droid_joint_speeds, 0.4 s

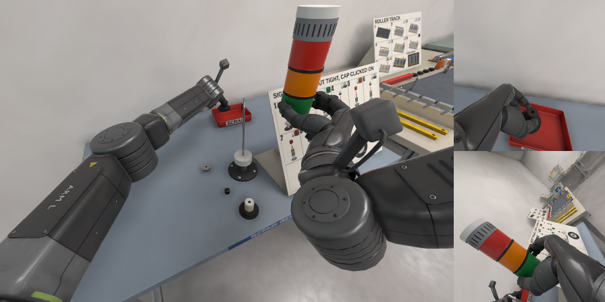R joints 143 19 -119 135 -151 99 35, 510 -31 298, 81 58 0, 58 -81 0, 48, tips 17 16 125, 23 79 125, 5 79 125, -10 43 56, -22 41 51. L joints 98 14 -83 33 44 -47 108, 866 216 103, 60 -38 -70, -53 -85 0, 8, tips 16 -31 124, 15 -63 125, 6 -45 63, -10 -43 56, -22 -42 51. Torso joints 161. Base. Head 13 31. Camera 183 21 465, 71 20 -67, 23 -97 -5

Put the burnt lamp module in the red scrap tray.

[0.00, 0.00, 0.00, 0.00, 0.00, 0.00, 0.00, 0.65, 0.000, 0.000, 0.000, 0.000, 0.000, 0.000, 0.000, 0.000, 0.000, 0.000, 0.000, 0.000, 0.000, 0.000, 0.000, -0.02, -0.01, 0.00, -0.02, -0.01, 0.02, 0.01, 1.00, 0.000, 0.000, 0.000, 0.000, 0.000, 0.000, 0.000, 0.000, 0.000, 0.000, 0.000, 0.000, 0.000, 0.000, 0.000, 0.000, 0.000, 0.000, 0.000, 0.00, 0.00]
